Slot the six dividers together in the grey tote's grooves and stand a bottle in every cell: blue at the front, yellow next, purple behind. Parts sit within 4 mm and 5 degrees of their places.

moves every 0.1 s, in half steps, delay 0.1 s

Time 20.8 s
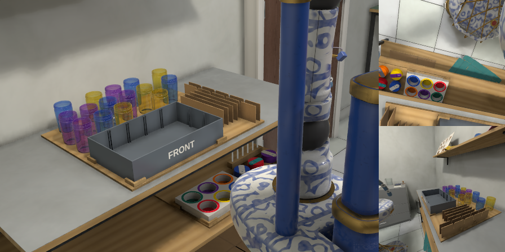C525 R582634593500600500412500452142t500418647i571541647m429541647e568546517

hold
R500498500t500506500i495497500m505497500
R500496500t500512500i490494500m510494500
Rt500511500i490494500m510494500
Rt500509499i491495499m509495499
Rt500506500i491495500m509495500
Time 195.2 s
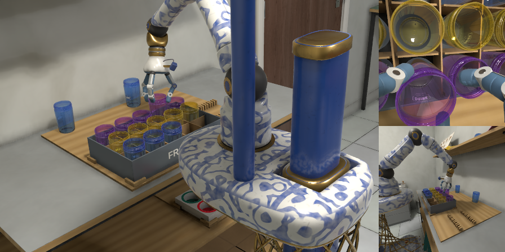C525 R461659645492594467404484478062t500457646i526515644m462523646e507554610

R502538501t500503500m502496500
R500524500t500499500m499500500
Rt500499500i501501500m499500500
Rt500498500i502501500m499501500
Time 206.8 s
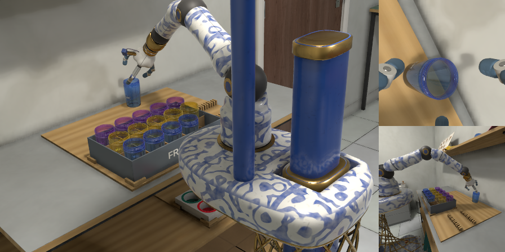C525 R432656719447573543528467590092t500446647i547527646m454527647e498577622

R472502541504512501500
R488500521503506499500
hold
hold
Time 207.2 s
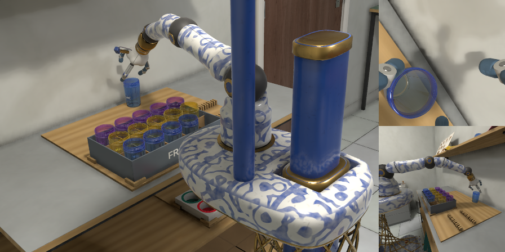C525 R427657726451573548535466587092t500446647i547527646m454527647e490593624

hold
R500510500
R499522502
R499532502
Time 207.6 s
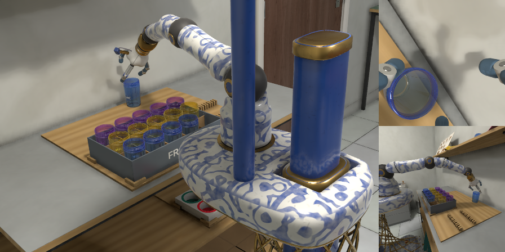C525 R427658726451572548535466587092t500446647i547527646m454527647e490593624

R500534500t500503500i497498500m502499500
R501530498t500509500i493496500m507496500
R500524500t500512500i489494500m510494500
R500514500t500512500i490494500m510494500
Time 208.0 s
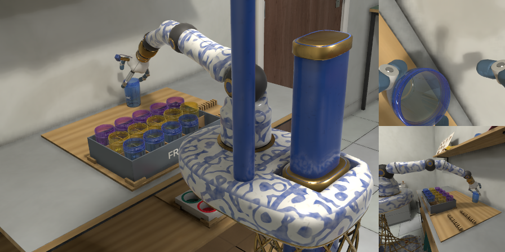C525 R427665726451572548535466587083t500451647i543525646m457525647e490597625

Rt500502500i498499500m502499500
Rt500503499i496498499m505496499
Rt500506499i493496499m509492498
R500498500t500508498i491495498m511491497
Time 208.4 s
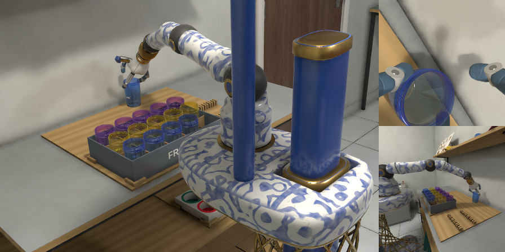C525 R427666726451572548535466587071t500456646i536521646m462524647e490598625

R506486494t500511498i491494498m512490497
R514472486t500512498i493496498
R534454460m511488498
R555446433m511487498
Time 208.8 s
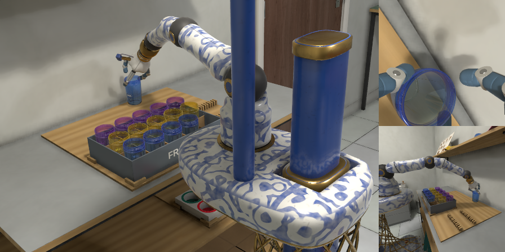C525 R429662724451572549535465587061t500458646i526515644m464525646e491593624

R565440414500500500500
R571438405t500512498i499499500m511485497
R572438404
R574438405
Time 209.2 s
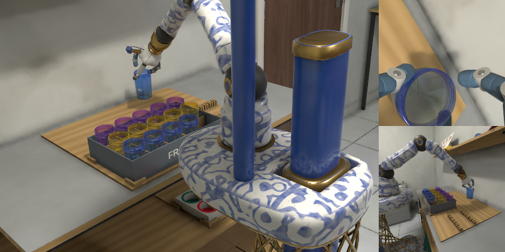C525 R443650706451571550536464586059t500458646i524514644m465524647e504563616

R574438408
R574440408497496501500
R577448407497482501500m510484497e574436429
R577458410497466501500
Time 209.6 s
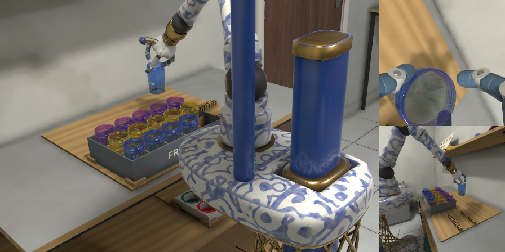C525 R459636686449571548533465587059t500458646i524514644m465524647e523543603

R566474424497452501500
R554490438498442499500
R546498446498438499500
R545500451497436501500
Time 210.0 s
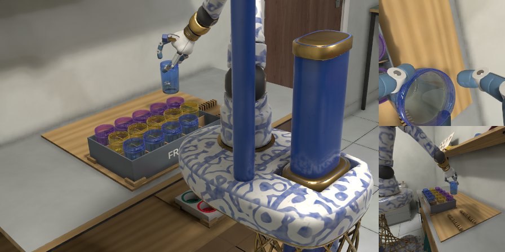C525 R472632670436572528500464593059t500458646i524514644m464524647e535536593

R545500451497436501500
R549500449498438499500
R560502432498444499500
R571504415497452501500m510484496
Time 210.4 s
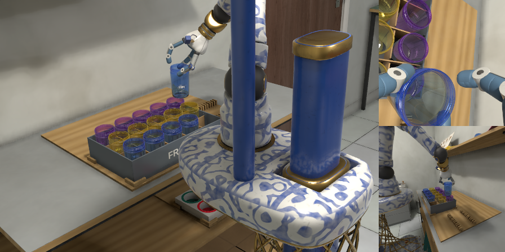C525 R481632657431572497460465584059t500458646i524514644m464524647e541538596

R577506407497468501500
R572508411
R556506431498494499500
R536504457
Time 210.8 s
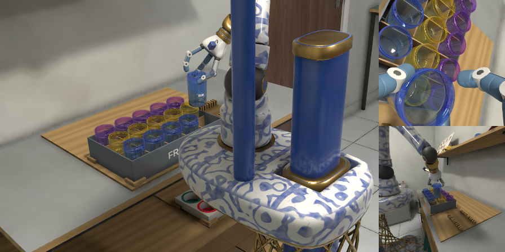C525 R497633638432571484445465576060t500458646i524514644m463523647e545535589

R518502481
hold
hold
hold
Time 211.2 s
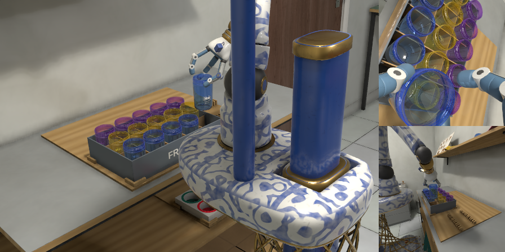C525 R500633634432572483444466575060t500458646i524514644m463523647e545533585

R503514499
R501532498499500497500
R501558498
R500578500501500498500
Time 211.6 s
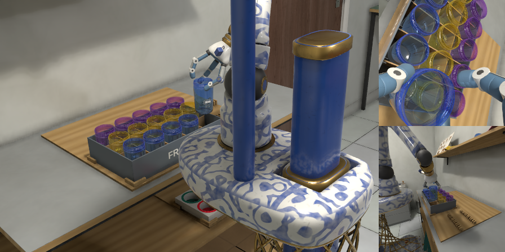C525 R500638634433572482444466575060t500458646i524514644m463523647e546534587

R502590501
R502590501
R501574498
R501556498t500509499m508489498e524534533
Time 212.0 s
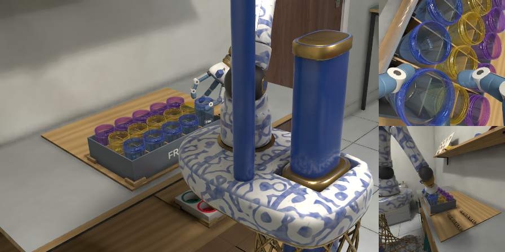C525 R500657634433572482444466575060t500458646i524514644m463523647e551543599

R501538498t500503500m503496500
R500524500t500499500m499500500
Rt500499500i501501500m499501500
Rt500498500i502501500m498500500
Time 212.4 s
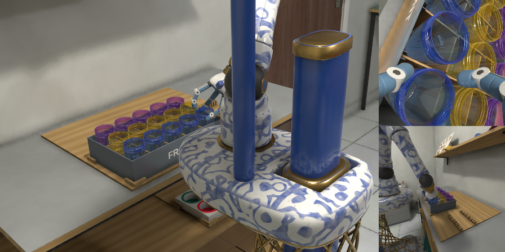C525 R500664634433572482443466575061t500456647i524514644m463525647e555549605

Rt500498500i503502500m497500500
Rt500494500i508504501m494502500
Rt500493499i514508502m492502499
Rt500494500i514508503
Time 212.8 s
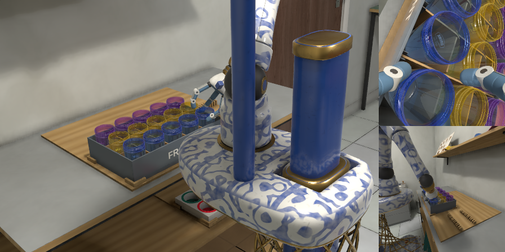C525 R500665634433573483443466575071t500452647i529516644m459526647e555549605

Rt500499500i510506502m499499500
R502496501t500502500i505504501m503498500
R502484501i503502500
R500470500
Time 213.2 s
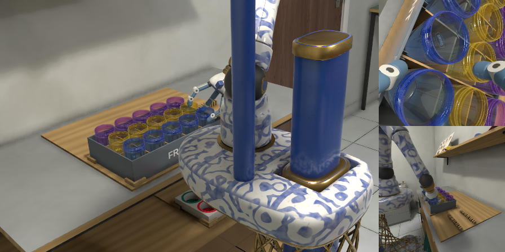C525 R500664634433573483444466575083t500450646i541524647m456525647e555549605

R499450494
R499430490
R500408483
R498396477
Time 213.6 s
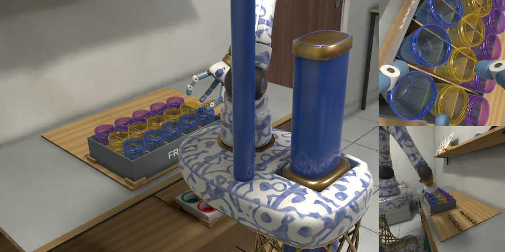C525 R500652633434573483444466575082t500451646i542524647m458525646e552542597

R499402473
R498418470
R500450468
R500478471
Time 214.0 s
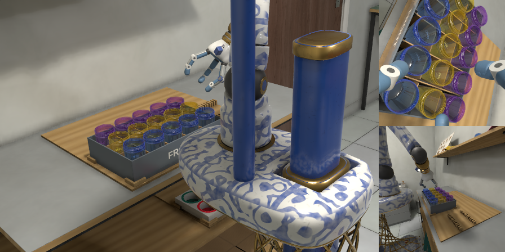C525 R500633627434573483444466575082t500451646i542524647m458525646e543531580

R500494483
hold
hold
hold
